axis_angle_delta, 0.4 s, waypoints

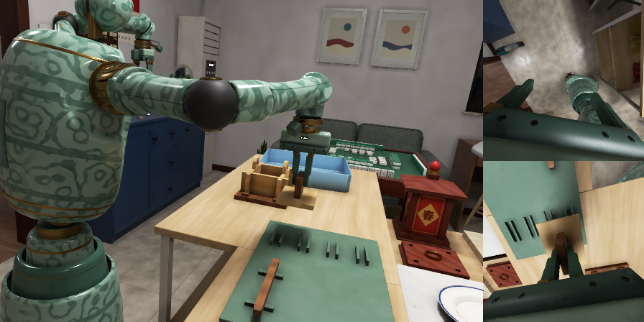R 416 -540 154, -1 -1 -100, -54 84 -1, 15. L 409 347 330, 0 0 -100, 0 -100 0, 110. Base. Camera -219 -1045 392, 64 73 -25, 76 -64 9

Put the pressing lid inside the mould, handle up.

right position: 7.5 12.1 3.1; rotation: 0.06 -0.55 -0.83 0.6; gripper: 0.0
left position: 0.0 0.0 0.0; rotation: -0.94 -0.35 0.00 0.1
base: 0.0 0.0 0.0
